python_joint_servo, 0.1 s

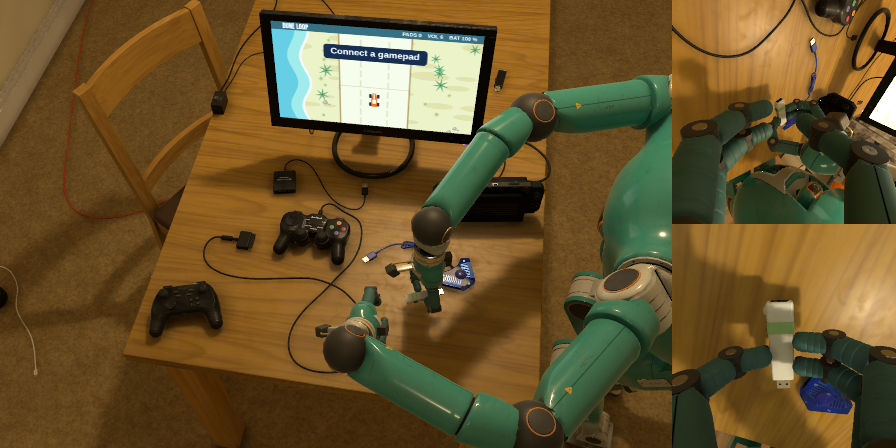R joints 143 -1 -97 48 121 -76 127, 458 251 803, -2 7 -100, 59 -80 -6, 15, tips 0 -18 129, 12 14 130, -12 14 130. L joints 79 99 -38 81 -41 88 -61, 516 372 912, 4 -67 -74, 32 -69 65, 20, tips 0 20 145, 12 -18 147, -12 -18 147. Torso joints 305. Base. Camera 293 927 2097, 26 -50 -83, -92 -38 -6
right.servo_j([2.499, -0.011, -1.700, 0.835, 2.110, -1.333, 2.222])
right.gripper.move(0.015)
right.move_thumb(0.000, -0.018, 0.129)
right.move_index(0.012, 0.014, 0.130)
right.move_middle(-0.012, 0.014, 0.130)
left.servo_j([1.371, 1.728, -0.660, 1.416, -0.719, 1.534, -1.068])
left.gripper.move(0.020)
left.move_thumb(0.000, 0.020, 0.145)
left.move_index(0.012, -0.018, 0.147)
left.move_middle(-0.012, -0.018, 0.147)
torso.move(0.305)
base.move(0.000, 0.000, 0.000)

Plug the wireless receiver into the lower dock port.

right.servo_j([2.508, 0.045, -1.684, 0.864, 2.124, -1.327, 2.296])
right.gripper.move(0.001)
right.move_thumb(0.000, -0.016, 0.128)
right.move_index(0.012, 0.012, 0.129)
right.move_middle(-0.012, 0.011, 0.129)
left.servo_j([1.316, 1.665, -0.638, 1.367, -0.605, 1.510, -1.202])
left.move_thumb(0.000, 0.020, 0.146)
left.move_index(0.012, -0.018, 0.146)
left.move_middle(-0.012, -0.018, 0.146)
